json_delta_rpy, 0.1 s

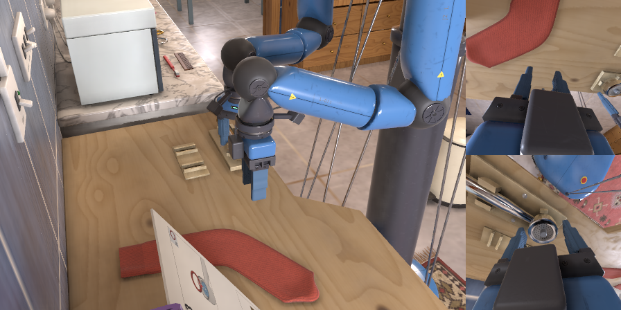R 325 -70 51, 0 1 -100, -73 69 1, 75. L 367 163 100, 0 0 -100, 0 -100 0, 43. Base. Camera 587 830 636, -22 -81 -55, -96 27 -2

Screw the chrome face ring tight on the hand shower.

{"right": {"position": {"x": 0.1, "y": 0.0, "z": 7.8}, "rotation": {"roll": -0.4, "pitch": -0.3, "yaw": 2.0}}}
